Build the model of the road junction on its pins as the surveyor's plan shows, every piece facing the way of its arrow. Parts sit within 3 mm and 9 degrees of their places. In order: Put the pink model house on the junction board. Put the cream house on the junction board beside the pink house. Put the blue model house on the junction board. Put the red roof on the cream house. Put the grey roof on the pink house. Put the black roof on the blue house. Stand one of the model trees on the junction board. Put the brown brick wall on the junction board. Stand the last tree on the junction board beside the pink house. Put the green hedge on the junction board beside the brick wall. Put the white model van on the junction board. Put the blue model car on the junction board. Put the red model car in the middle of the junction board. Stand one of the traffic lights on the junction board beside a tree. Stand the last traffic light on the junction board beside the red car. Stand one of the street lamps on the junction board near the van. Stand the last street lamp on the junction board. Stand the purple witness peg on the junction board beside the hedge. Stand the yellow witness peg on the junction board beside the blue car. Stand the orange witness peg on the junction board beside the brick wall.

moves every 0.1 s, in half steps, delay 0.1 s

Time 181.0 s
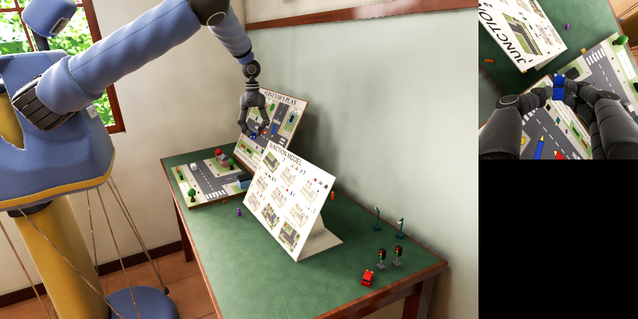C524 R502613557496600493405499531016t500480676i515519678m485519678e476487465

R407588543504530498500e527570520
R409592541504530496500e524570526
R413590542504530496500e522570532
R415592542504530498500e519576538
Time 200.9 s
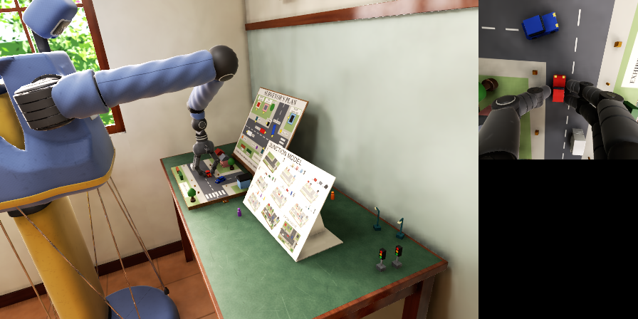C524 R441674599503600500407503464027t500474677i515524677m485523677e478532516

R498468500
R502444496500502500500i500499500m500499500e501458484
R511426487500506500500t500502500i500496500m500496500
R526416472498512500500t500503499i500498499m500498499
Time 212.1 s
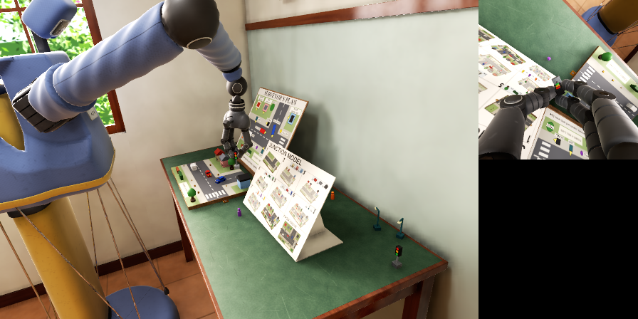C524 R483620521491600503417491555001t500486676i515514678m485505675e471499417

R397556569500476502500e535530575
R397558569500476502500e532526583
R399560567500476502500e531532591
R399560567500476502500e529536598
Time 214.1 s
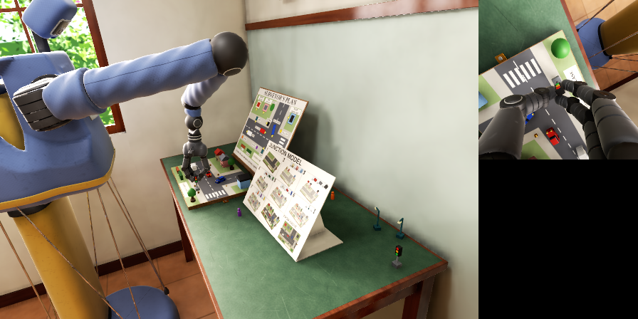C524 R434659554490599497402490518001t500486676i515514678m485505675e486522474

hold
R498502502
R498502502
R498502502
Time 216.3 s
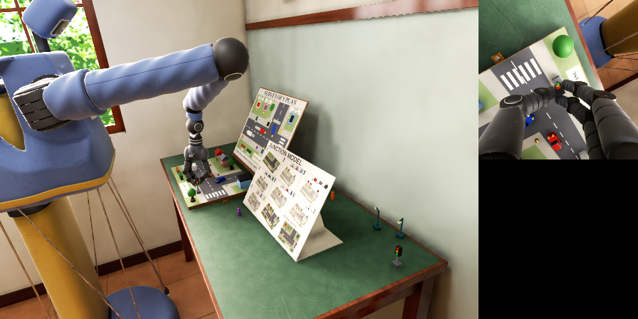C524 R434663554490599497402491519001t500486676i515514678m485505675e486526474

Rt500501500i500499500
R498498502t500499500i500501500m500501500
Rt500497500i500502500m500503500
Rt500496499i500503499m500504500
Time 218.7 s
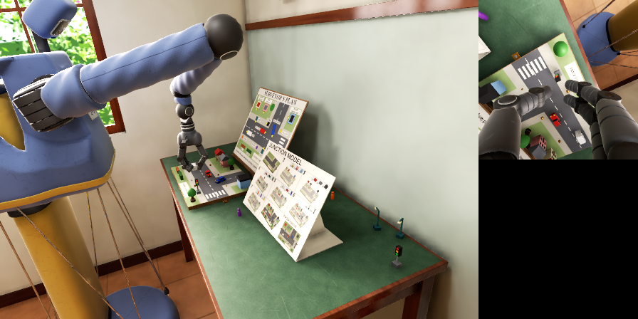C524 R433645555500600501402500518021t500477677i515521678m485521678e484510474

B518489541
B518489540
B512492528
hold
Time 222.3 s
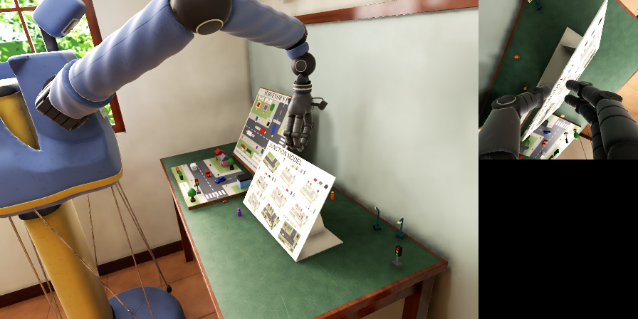C524 R545603488495600499436496423025t500476677i515523678m485523678e478492410

R598524426496476497500
R591538420495476497500
R583548419497474495500
R576558417497474495500
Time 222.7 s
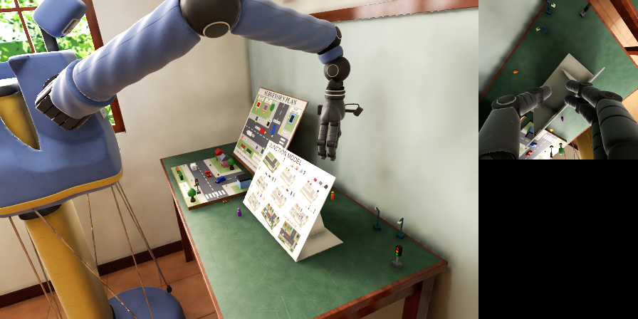C524 R566609471494600497450495413025t500476677i515523678m485523678e482495415

R566564413497476495500e526562505
R560570414497478493500e524576494
R552574411497478493500e520580490
R549576410497478493500e520588490
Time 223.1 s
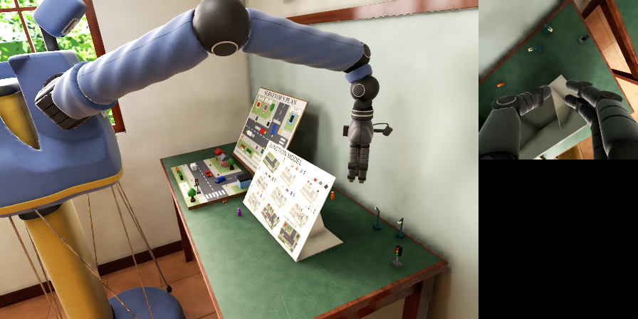C524 R581622453496600496466495406025t500476677i515523678m485523678e486505415

R546578411499480496500e519588496
R542584414499482496500e519574508
R538584422499482494500e521570516
R533576437499484494500e518576514
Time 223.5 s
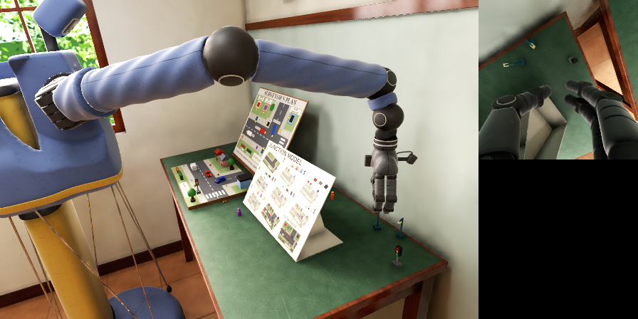C524 R592639433499600495481495402025t500476677i515523678m485523678e489520414

R524568452499488496500e515584509
R514552470499492496500e512572511
R505536483e510552512
R501516494498498498500
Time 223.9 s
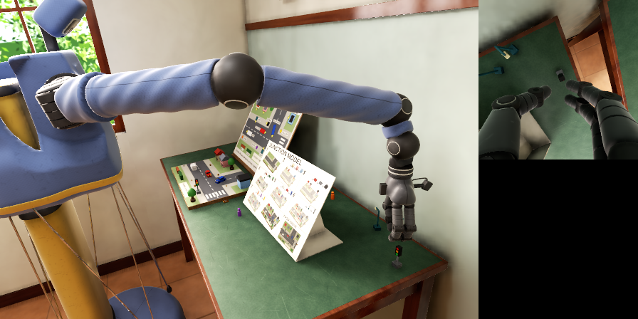C524 R598654422501600495490495401025t500476677i515523678m485523678e492533414

hold
hold
hold
hold
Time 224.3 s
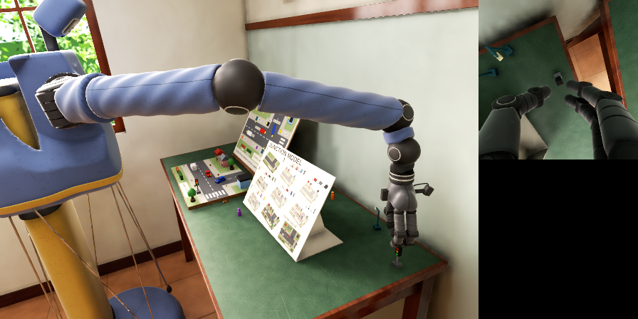C524 R599656421502600494491495401025t500476677i515523678m485523678e492535414

hold
R495496503
hold
hold
hold
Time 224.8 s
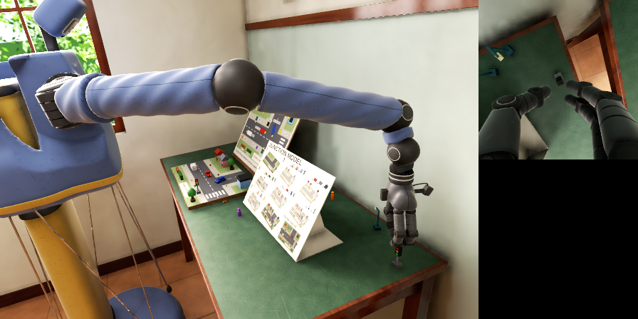C524 R599656421502600494491495401025t500476677i515523678m485523678e492535414

R496504497
R499516494
R499532494500502500500
R498538498
R496534501
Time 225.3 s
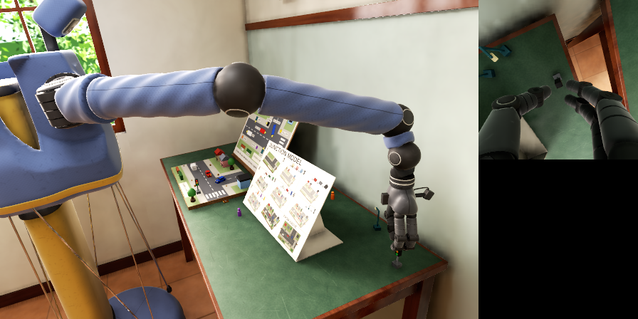C524 R599660420502600495490495401025t500476677i515523678m485523678e492538416

R495524503
hold
R496500501
hold
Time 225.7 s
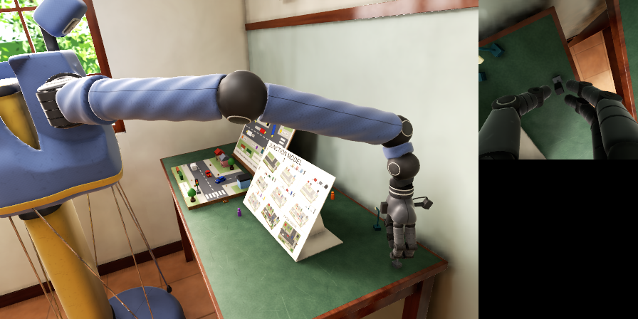C524 R599666420502600494490495401025t500476677i515523678m485523678e493542417

Rt500504500i500496500m500496500
Rt500505500i500495500m500495500
Rt500505500i500495500m500495500
Rt500505500i500495500m500495500
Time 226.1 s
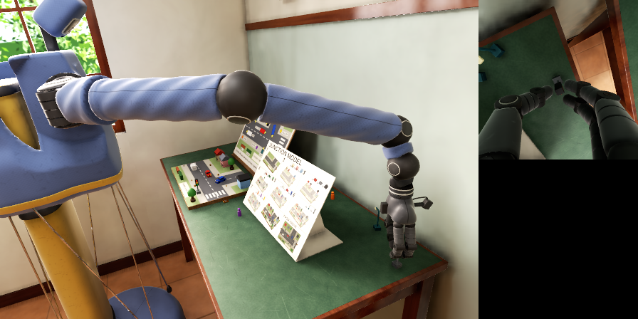C524 R599666420502600494490495401017t500480677i515519678m485519678e493542417

Rt500505500i500495500m500495500
Rt500505500i500495500m500495500
Rt500505500i500495500m500495500
Rt500499500i500500499m500495500
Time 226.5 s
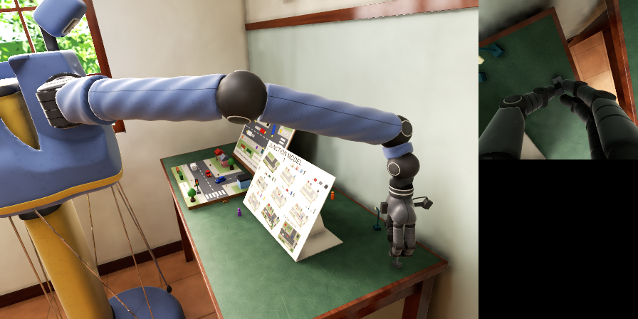C524 R599666420502600494490495401007t500485677i515515679m485514678e493542417

Ri500500499m500495500
Rt500502499i500498499m500499500
Rt500506498i500495499m500499499
Rt500509497i500493498m500497498
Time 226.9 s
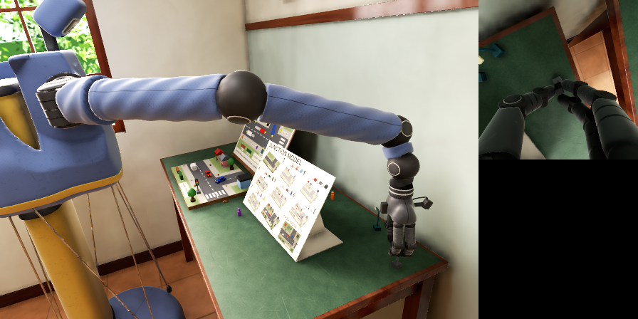C524 R599666420502600494490495401005t500485677i515515678m485509678e493542417

Rt500509497i500492498m500496498
Ri500491497
hold
Rt500506498
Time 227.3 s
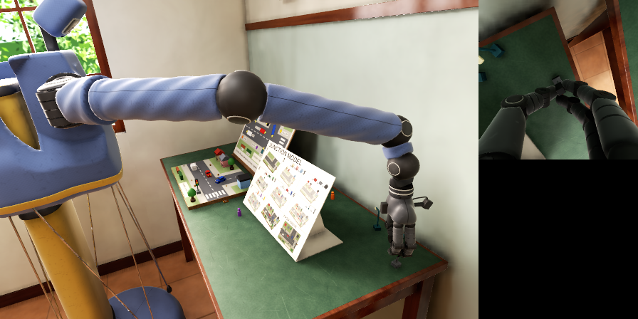C524 R599666420502600494490495401001t500488676i515516679m485506676e493542417

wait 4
R494494499
hold
hold
hold
R495482503
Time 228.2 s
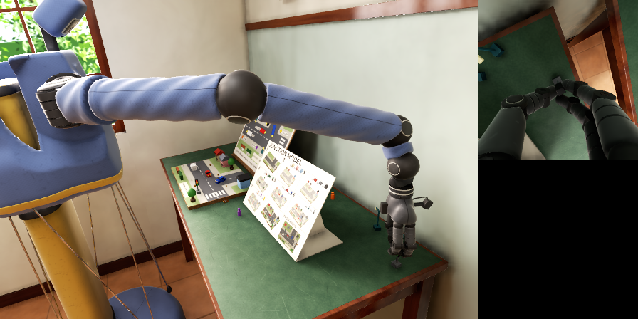C524 R599666420502600494490495401001t500488676i515516679m485506676e493542416

R495462505
R489434516500502500500
R480414531500506500500
R467402551500512500500
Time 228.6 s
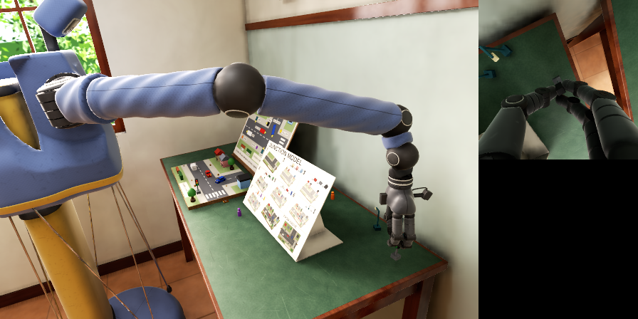C524 R598657422502600494489495401001t500488676i515516679m485506676e492537414

R460400569498516500500
R453402582498518500500
R449410590498518502500
R448414596500520502500
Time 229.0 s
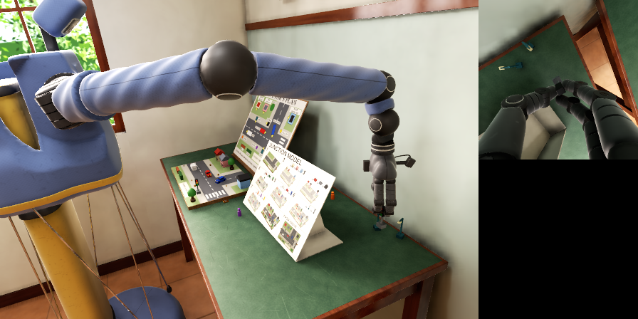C524 R590637436503600493478494403001t500488676i515516679m485506676e487525407

R446418597500522502500e504464521
R442418597500522502500e503452527
R440420598500522502500e500428539
R434422595498522502500e498424540
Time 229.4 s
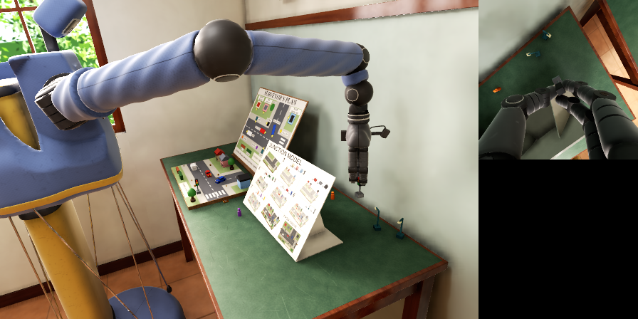C524 R579621456502600492463494407001t500488676i515516679m485506676e486516408

R430424596498522502500e496428540
R426428593500522502500e494432540
R426430593500524502500e491428545
R422434593500524502500e493438544
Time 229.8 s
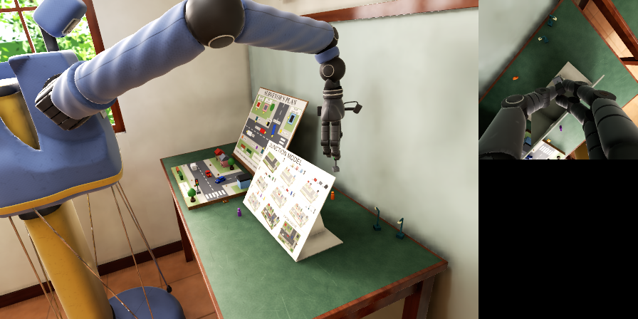C524 R565606476502600491449493414001t500488676i515516679m485506676e483499413

R418438594500524502500e490432549
R413446591498526502500e491442545
R406454593498526502500e490446549
R400470590499526504500e493454547
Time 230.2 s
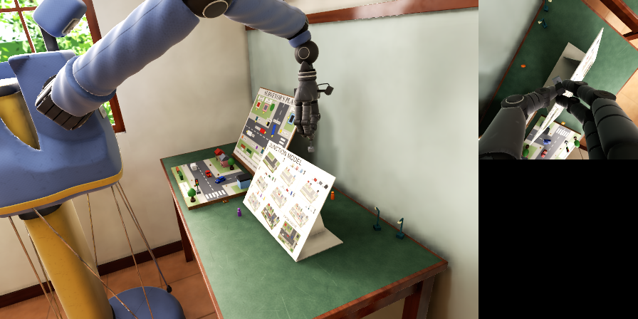C524 R548594494501599489434492425001t500488676i515516679m485506676e480484421

R397484588499528504500e498470542
R395498587499528504500t500505498i500489496e509492536
R397512588499526504500e517508538
R402528591501526504500e522516543
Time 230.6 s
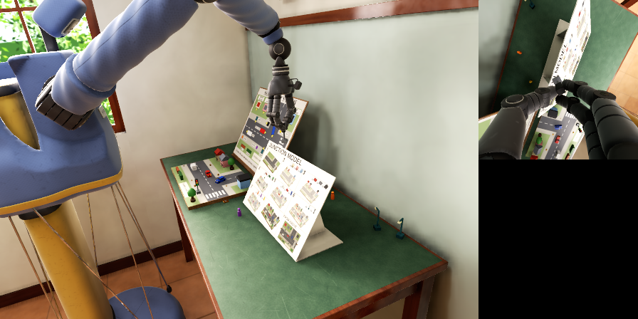C524 R528592513498599488421491439001t500487676i515515679m485506676e479477430

R406542591501526504500e527526548
R412548593501526504500e530532553
R416556593502526502500e533536558
R418560594502524502500e534540564
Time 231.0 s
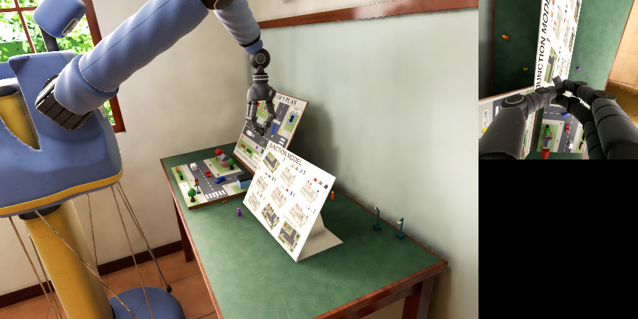C524 R509601531495599489411490455001t500487677i515515679m485506676e483480440

R418562592504524503500e533546570
R420564592504524501500e531548569
R423564591502524500500e530550575
R422566593502524500500e529556581
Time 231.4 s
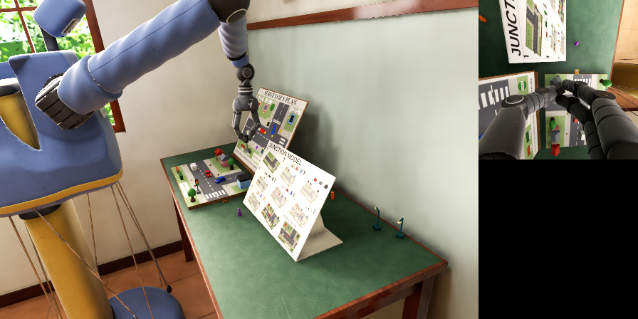C524 R494614550493599491405491471001t500487677i515515679m485506676e489487455

R422566593504524501500e523554580
R421566590504524501500
R423566589502524500500
R423568591502524500500
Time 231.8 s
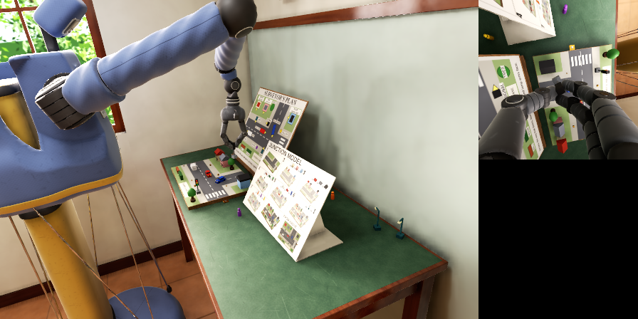C524 R478628569492599493401491488001t500487677i515515679m485506676e494497474

R425570589502524500500e511568590
R426572585502522500500e505566589
R431574580502522500500e499564587
R442570566502518500500e498564573
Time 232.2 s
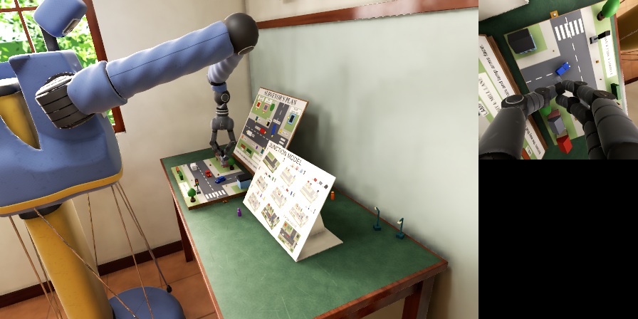C524 R464643587490599495401491504001t500487677i515515679m485506676e496510494

R453562552502514500500
R469548535504510501500
R480532520
R490516510502502498500
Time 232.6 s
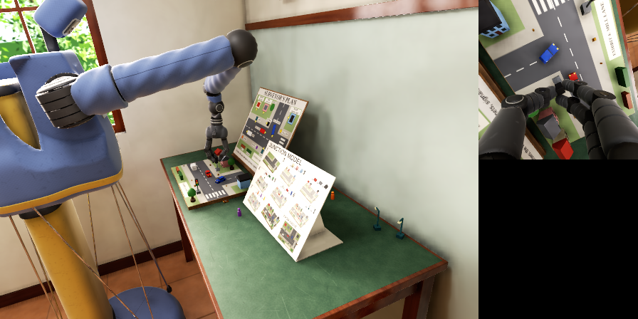C524 R455655596489599496401490514001t500487677i515515679m485506676e495521507

hold
hold
hold
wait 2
R500500500
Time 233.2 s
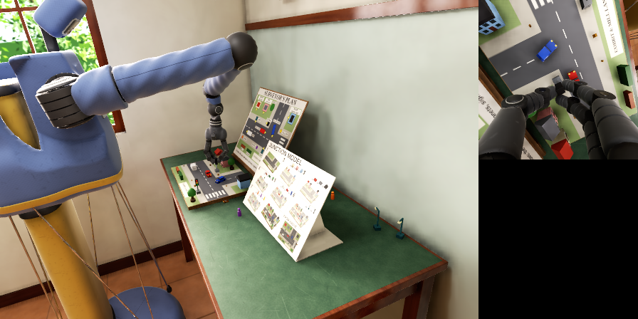C524 R455656597490599497401491514001t500487677i515515679m485506676e495523509

hold
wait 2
R498500502500502500500
R498504502498504500500
R500508500498506498500
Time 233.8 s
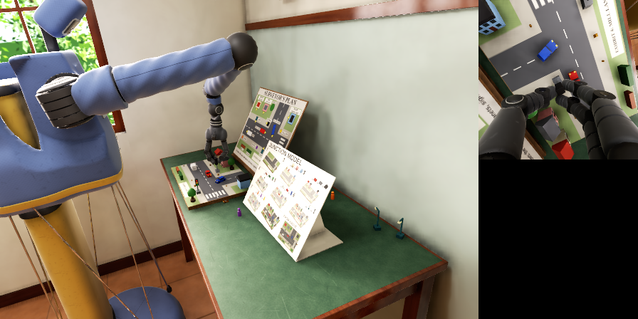C524 R455657597490599497401490514001t500487677i515515679m485506676e495523509

R502510500498506498500
R500508500500506500500
R498504502
R498502502
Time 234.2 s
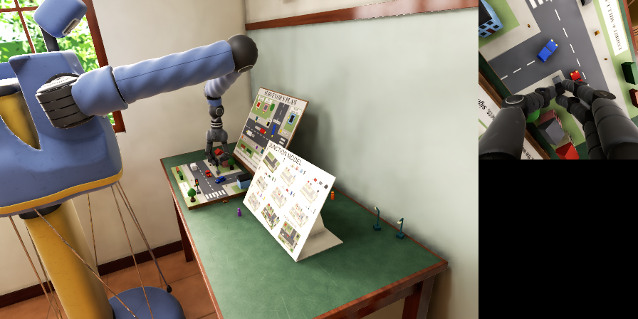C524 R456659597490599497402491519001t500487677i515515679m485506676e495526509

R498502502
R498504502
hold
R496502499
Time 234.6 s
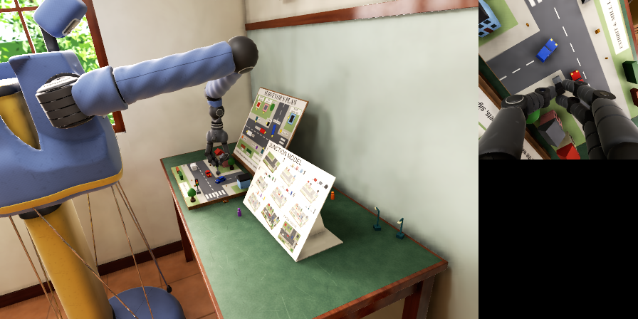C524 R456660597490599497402491519001t500487677i515515679m485506676e495526509

R496502499
R498502500
R498502502
R498502502
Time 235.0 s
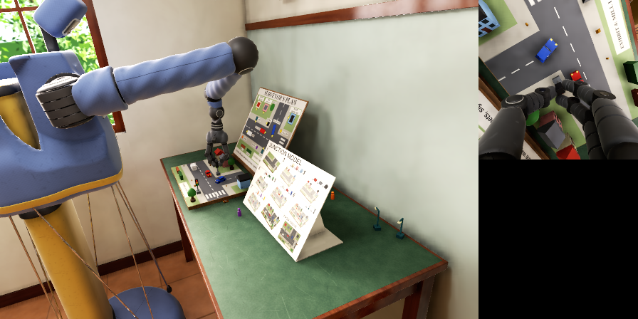C524 R456661597490599497402491519001t500487677i515515679m485506676e495527509

R498504502
R498504502
R498504502
R498498502
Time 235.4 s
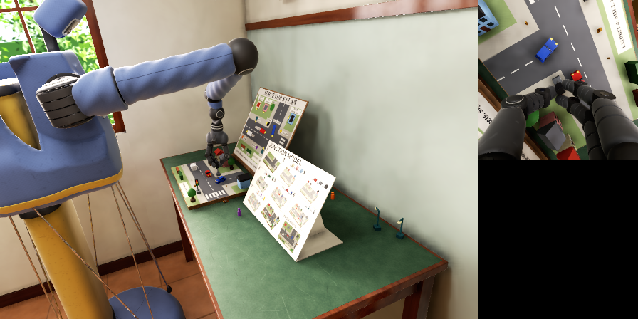C524 R456662597490599497402491519001t500487676i515515679m485506676e495528509

hold
hold
R498498500
hold
hold
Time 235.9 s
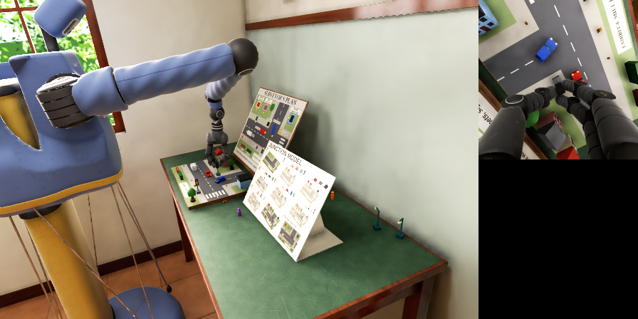C524 R456662597490599497402491519001t500487676i515515679m485506676e495528509

Rt500504499i500492497
Rt500501500i500498499
Rt500499500i500501500m500501500
Rt500498500i500502500m500503500
Rt500496500i500503500m500504500
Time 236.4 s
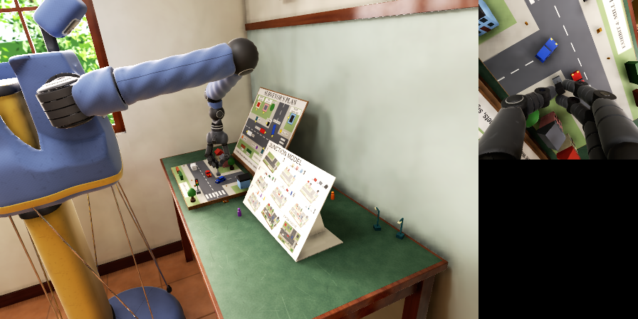C524 R456662597490599497402491519002t500486677i515516679m485506676e495528509

Rt500495500i500504500m500506501
Rt500493499i500506499m500511501
Ri500503499m500510501
Rt500497500m500508501
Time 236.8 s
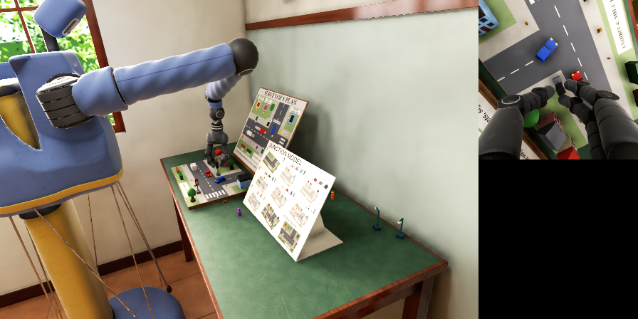C524 R456662597490599497402491519013t500481677i515521679m485513677e495528509

Ri500499500
R498494502
R498482502
R498464500
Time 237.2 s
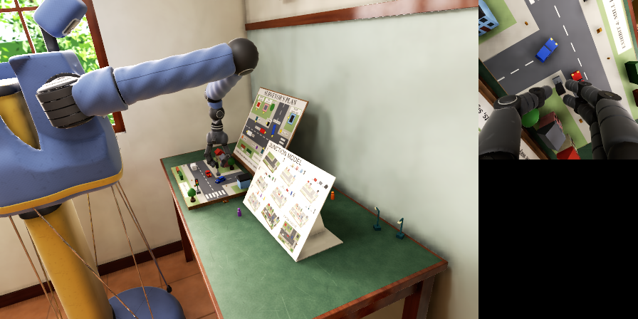C524 R456662597490599497402491519021t500478677i515521678m485520678e495527509

R500442498
R509426496t500501500
R527424487498502500500i500499500e500450467
R546432474498506502500e503454454
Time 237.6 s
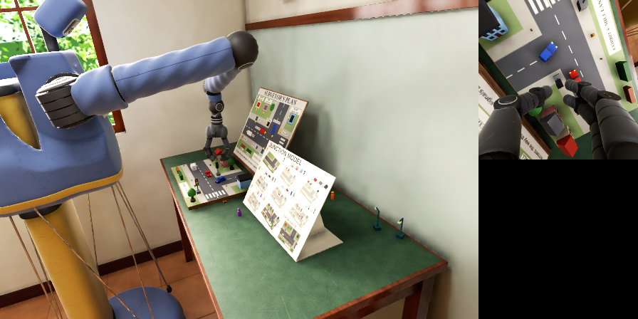C524 R457649596490600497402491519020t500478677i515521678m485520678e495518504

R571440463500510502500e507462434
R591446453499512504500
R603456445499512504500
R607462444499512504500
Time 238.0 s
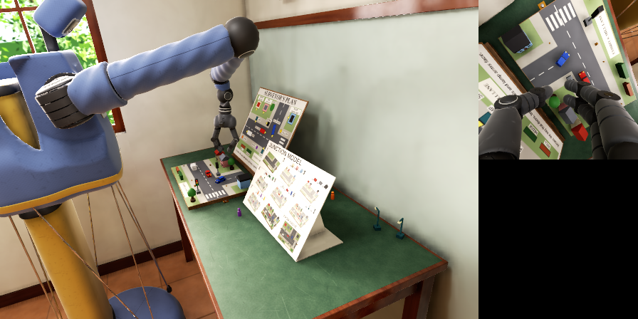C524 R474637588488599498404489526019t500479677i515520678m485520678e497511488

R607468444498512502500e503482431
R605472443498512502500e502486439
R607474444500512502500e501490443
R608476440500512502500
